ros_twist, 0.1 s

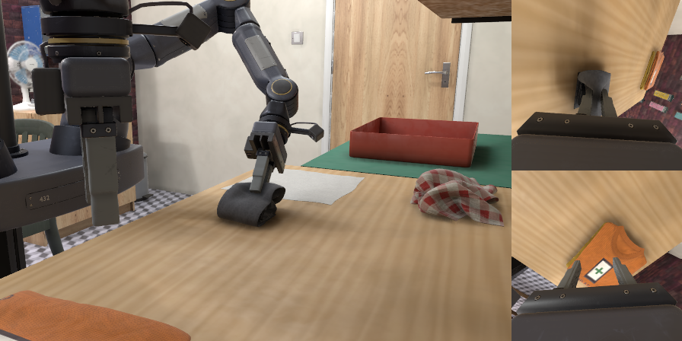R 529 -298 163, 0 0 -100, 77 -64 0, 60. L 452 168 49, 10 -70 -71, 9 -70 71, 15. Base. Camera 831 -594 281, -44 87 -22, 89 45 0

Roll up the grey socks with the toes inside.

right_twist: {linear: {x: 0.000, y: 0.000, z: 0.000}, angular: {x: 0.00, y: 0.00, z: 0.00}}
right_gripper: {position: 0.060}
left_twist: {linear: {x: 0.001, y: -0.001, z: -0.004}, angular: {x: 0.00, y: 0.00, z: 0.00}}
left_gripper: {position: 0.036}
cmd_vel: {linear: {x: 0.000, y: 0.000}, angular: {z: 0.00}}
